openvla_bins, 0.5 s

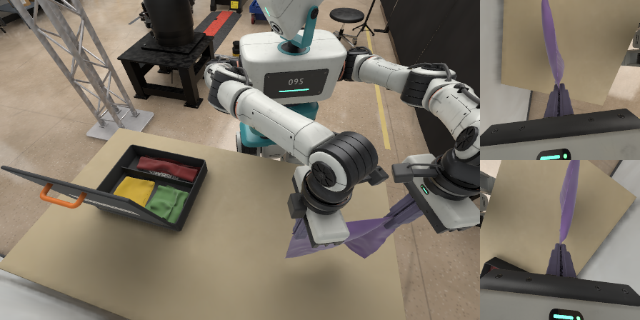R 132 159 473, 2 61 79, 10 79 -61, 2. L 340 140 483, 3 61 79, -10 -79 61, 2. Base. Camera 780, -2 -61 -79

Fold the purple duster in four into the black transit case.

128 128 128 128 128 128 7 128 128 128 128 128 128 0 128 128 128
